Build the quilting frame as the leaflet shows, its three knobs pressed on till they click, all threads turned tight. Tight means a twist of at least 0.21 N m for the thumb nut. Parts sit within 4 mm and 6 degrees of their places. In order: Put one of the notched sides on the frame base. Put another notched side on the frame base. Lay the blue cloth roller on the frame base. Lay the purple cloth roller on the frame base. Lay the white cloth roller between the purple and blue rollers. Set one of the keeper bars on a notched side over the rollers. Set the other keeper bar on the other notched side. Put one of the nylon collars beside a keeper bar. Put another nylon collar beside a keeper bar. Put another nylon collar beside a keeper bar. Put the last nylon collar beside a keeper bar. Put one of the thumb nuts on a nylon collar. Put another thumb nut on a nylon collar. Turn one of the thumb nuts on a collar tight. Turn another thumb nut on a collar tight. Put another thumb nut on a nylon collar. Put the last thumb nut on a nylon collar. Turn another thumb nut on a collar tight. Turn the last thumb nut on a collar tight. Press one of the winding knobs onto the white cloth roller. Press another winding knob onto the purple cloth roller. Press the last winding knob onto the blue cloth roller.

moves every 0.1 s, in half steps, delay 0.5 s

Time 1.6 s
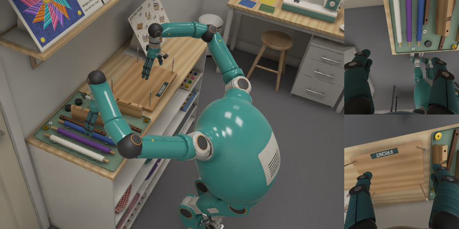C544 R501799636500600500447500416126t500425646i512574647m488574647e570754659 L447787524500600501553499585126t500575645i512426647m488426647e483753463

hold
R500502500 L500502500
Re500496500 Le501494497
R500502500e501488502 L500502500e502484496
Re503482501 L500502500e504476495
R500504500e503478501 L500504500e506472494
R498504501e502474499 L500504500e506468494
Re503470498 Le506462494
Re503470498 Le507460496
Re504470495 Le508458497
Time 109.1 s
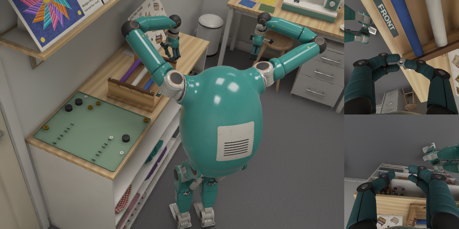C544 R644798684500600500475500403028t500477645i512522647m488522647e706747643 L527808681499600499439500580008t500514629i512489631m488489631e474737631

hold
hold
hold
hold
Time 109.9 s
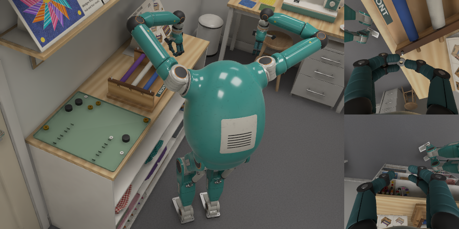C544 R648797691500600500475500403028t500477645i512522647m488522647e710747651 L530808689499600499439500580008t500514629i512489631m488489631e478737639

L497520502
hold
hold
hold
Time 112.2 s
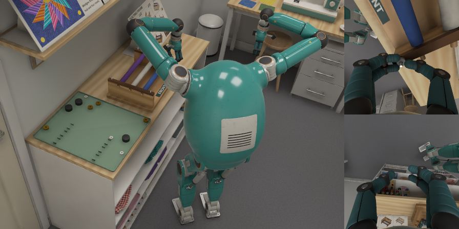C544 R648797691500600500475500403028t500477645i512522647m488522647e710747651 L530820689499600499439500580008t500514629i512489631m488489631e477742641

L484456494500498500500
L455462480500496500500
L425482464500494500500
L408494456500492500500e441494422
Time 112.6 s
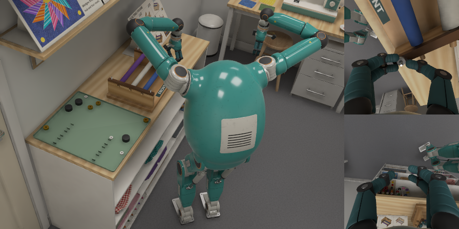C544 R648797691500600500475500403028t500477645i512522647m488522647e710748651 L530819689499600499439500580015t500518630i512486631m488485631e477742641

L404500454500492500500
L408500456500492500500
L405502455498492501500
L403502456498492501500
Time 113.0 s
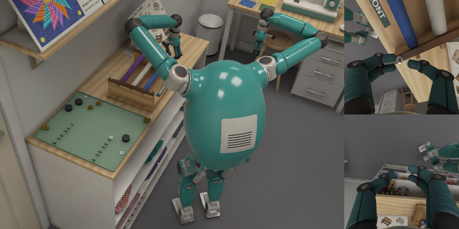C544 R648797691500600500475500403028t500477645i512522647m488522647e710747651 L523812686499600499438500578022t500520629i512481631m488481631e470740632

L405500455500492500500
L407500454500492500500
L405500455498492501500
L405500458499492503500
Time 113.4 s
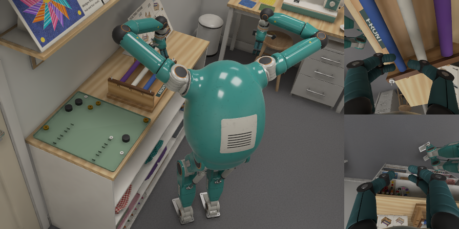C544 R648797691500600500475500403028t500477645i512522647m488522647e710748651 L502812676500600500433500574022t500520629i512481631m488481631e459741614

L403502456501492502500
L405502455500492500500
L405500455498492501500
L405500455498492501500
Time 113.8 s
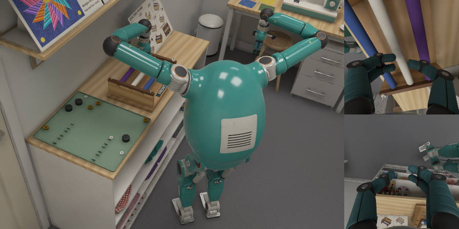C544 R648797691500600500475500403028t500477645i512522647m488522647e710748651 L482812666500600500429500570022t500520629i512481631m488481631e452745596

L405500455501492502500
L405500455501492502500
L405500455500492500500
L403502456498492501500
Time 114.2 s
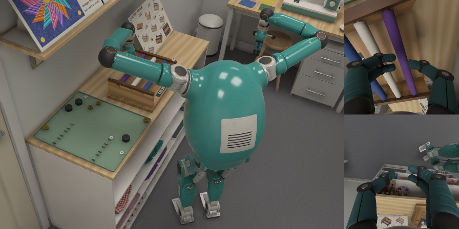C544 R648797691500600500475500403028t500477645i512522647m488522647e710748651 L461812656500600500425500566022t500520629i512481631m488481631e451748581

L406502457499492503500
L406508457501490502500
L409520457500492500500
L424546462498494501500
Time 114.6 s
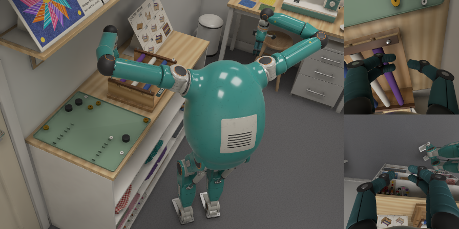C544 R648797691500600500475500403028t500477645i512522647m488522647e710748651 L440812646500600500421500561022t500520629i512481631m488481631e451750571

L443572473499496503500
L467590483
L487596492501498502500
L499580498
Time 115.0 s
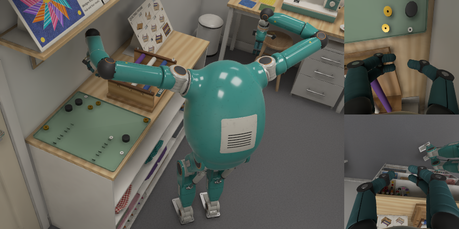C544 R648797691500600500475500403028t500477645i512522647m488522647e710748651 L420814636501600500417500556022t500520629i512481631m488481631e452750569

L500554500
L500528500500500500500
L500508500
hold
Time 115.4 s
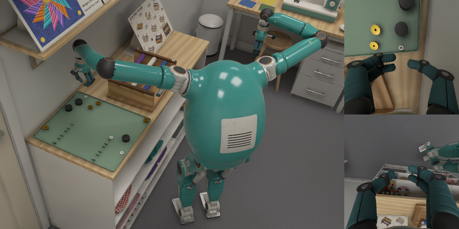C544 R648797691500600500475500403028t500477645i512522647m488522647e710748651 L409830631500600500416500554022t500520629i512481631m488481631e450752573

hold
L502514499
L502530499
L500532500
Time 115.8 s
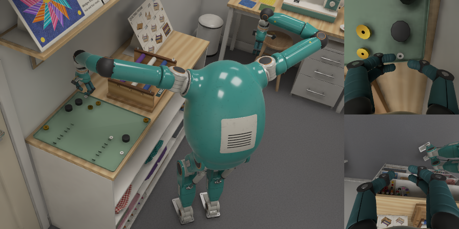C544 R648797691500600500475500403028t500477645i512522647m488522647e710748651 L409840631500600500415500553022t500520629i512481631m488481631e450753575

L500524500
L500520500
L500520500
L500520500
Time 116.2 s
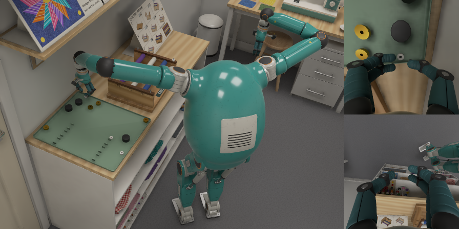C544 R648797691500600500475500403028t500477645i512522647m488522647e710748651 L409843630500600500415500553022t500520629i512481631m488481631e450754576

L499518498
L499512498
hold
hold
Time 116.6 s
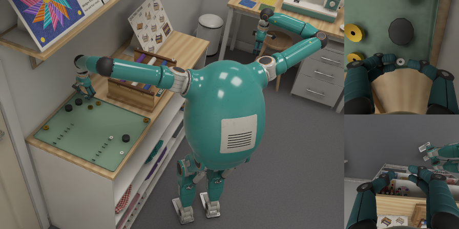C544 R648797691500600500475500403028t500477645i512522647m488522647e710748651 L409848631500600500415500553022t500520629i512481631m488481631e449755578

hold
Lt500494501i500504501m500504501
hold
Li500505500
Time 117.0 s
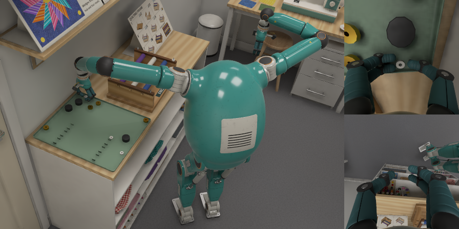C544 R648798691500600500475500403028t500477645i512522647m488522647e710748651 L409850631500600500415500553022t500520629i512481630m488481630e449755579

Lt500497500i500505500m500505500
Lt500498500i500505500m500505500
Lt500503500i500505500m500499500
L502506499t500503500i500504500m500499500
Li500505500
hold
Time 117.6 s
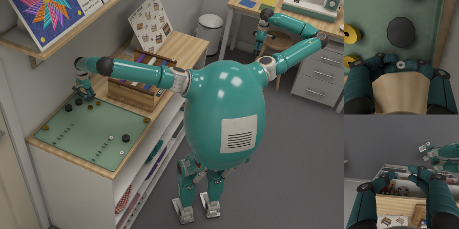C544 R648798691500600500475500403028t500477645i512522647m488522647e710748651 L409850630500600500415499553012t500514629i512485630m488484630e449755579

Li500504501
Lt500499501i500499501m500500501
Lt500497500i500500499m500502500
L500500500t500496499
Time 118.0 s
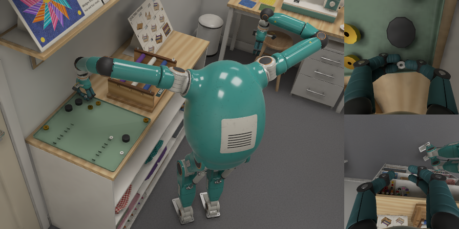C544 R648797691500600500475500403028t500477645i512522647m488522647e710748651 L409850630500600500415500553010t500515629i512491630m488486630e449755579

L500494500i500501500
L500484500
L500478500m500503499
L500482500m500504499
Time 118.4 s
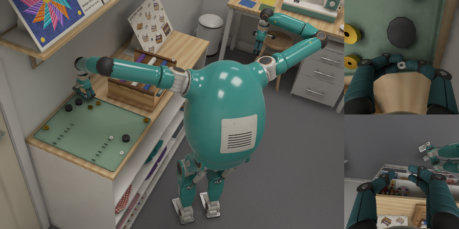C544 R648797691500600500475500403028t500477645i512522647m488522647e710748651 L409850630499600500415499553008t500515629i512494629m488486630e449755579

L500492500t500497499
Li500501500
hold
hold
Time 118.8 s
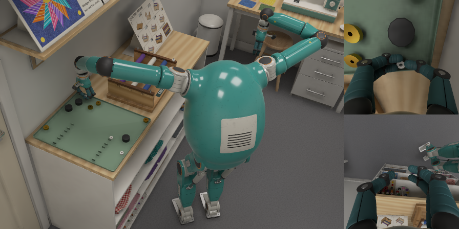C544 R648797691500600500475500403028t500477645i512522647m488522647e710748651 L409847630500600500415500553007t500514629i512495630m488485630e449754577

L500492500t500499499m500502499
L500484500t500501500i500499500m500501500
L500480500t500502500i500498500m500498500
L500478500t500503500i500496500m500497500
L499480503t500504500i500495500m500495500
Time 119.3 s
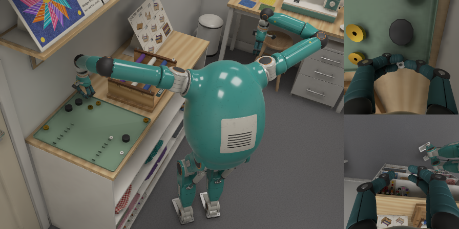C544 R648797691500600500475500403028t500477645i512522647m488522647e710748651 L409846630500600500415500553006t500513629i512496630m488485631e449754577

L501486502t500506500i500489501m500494500
L500492500t500504500i500489501m500497500
Lm500499500
hold
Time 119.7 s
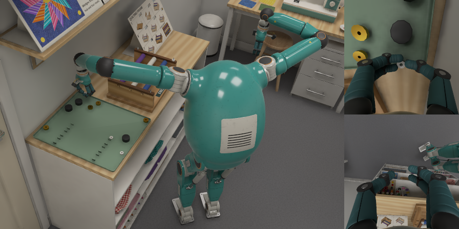C544 R648797691500600500475500403028t500477645i512522647m488522647e710748651 L409842630500600500415500553009t500515629i512494629m488484631e450753575

Li500498500
L500504500m500501500
L500516500i500499500
L498528501
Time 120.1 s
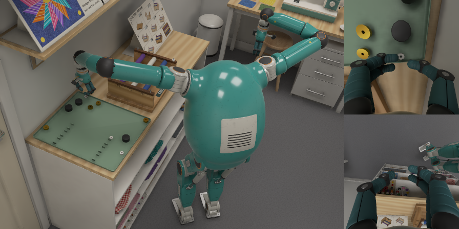C544 R648797691500600500475500403028t500477645i512522647m488522647e710748651 L409840630500600500415500553022t500520629i512483630m488480631e450753575

L498528501
L500524500
L500522500
L500520500
